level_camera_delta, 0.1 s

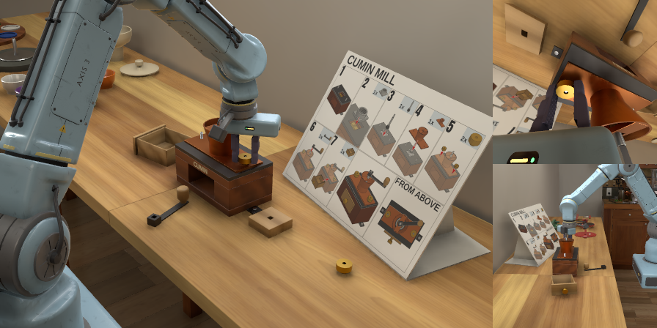R -11 561 1137, 0 100 1, -98 0 19, 25. Base. Camera 672, 0 45 89, 100 -1 0

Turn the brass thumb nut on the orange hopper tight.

R501500505500541500475 B500500500
